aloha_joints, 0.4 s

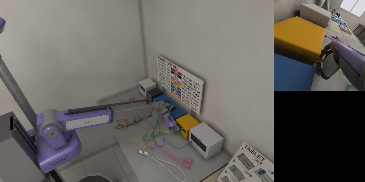R joints 4 73 293 -43 -69 119, 832 -179 27, 28 -7 -96, -22 -98 1, 3, tips 17 32 104, 18 64 105, 6 36 86, -8 30 76, -18 32 69. Torso joints 697. Base. Camera 168 -890 1098, 37 73 -57, 84 -52 -12
[0.073, 1.266, 0.293, -0.746, -1.203, 2.076, 0.03, 0.017, 0.032, 0.104, 0.018, 0.064, 0.105, 0.006, 0.036, 0.086, -0.008, 0.030, 0.076, -0.018, 0.032, 0.069, 0.697, 0.000, 0.000, 0.000]

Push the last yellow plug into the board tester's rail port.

[0.073, 1.272, 0.291, -0.744, -1.207, 2.072, 0.04, 0.018, 0.031, 0.104, 0.018, 0.064, 0.105, 0.006, 0.036, 0.086, -0.008, 0.031, 0.078, -0.018, 0.033, 0.070, 0.697, 0.000, 0.000, -0.001]
